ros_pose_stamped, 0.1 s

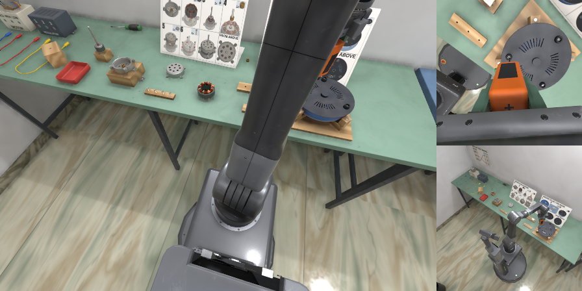R 491 -166 1085, 0 -1 -100, 71 -71 0, 42. Base. Camera -103 17 1432, 50 13 -86, 26 -97 0
pose: {position: {x: 0.4911, y: -0.1662, z: 1.0854}, orientation: {x: 0.923, y: 0.384, z: -0.003, w: 0.003}}
gripper: {position: 0.0419}
base: {forward: 0.0000, left: 0.0000, turn_left: 0.000}

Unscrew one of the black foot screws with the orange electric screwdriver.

pose: {position: {x: 0.4909, y: -0.1659, z: 1.0818}, orientation: {x: 0.923, y: 0.384, z: -0.003, w: 0.003}}
gripper: {position: 0.0319}
base: {forward: 0.0000, left: -0.0001, turn_left: 0.000}
